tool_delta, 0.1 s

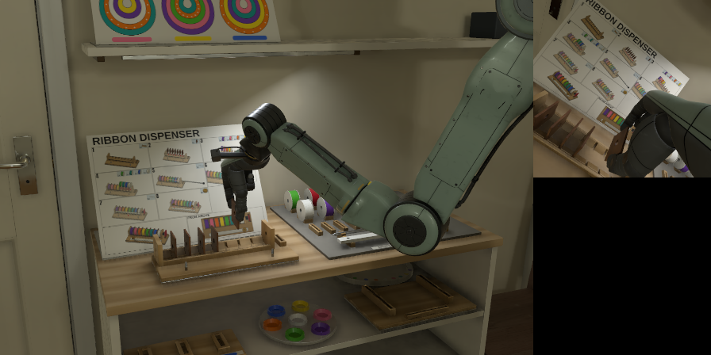R -72 422 1200, -3 100 9, -35 -10 93, 28, tips 20 24 149, 19 88 150, 8 54 76, -13 51 67. Base. Camera 542, 0 28 96, 100 0 0

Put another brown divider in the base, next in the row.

R517496522500501500485t501513498i502487498m500499500r500499501 B500500500
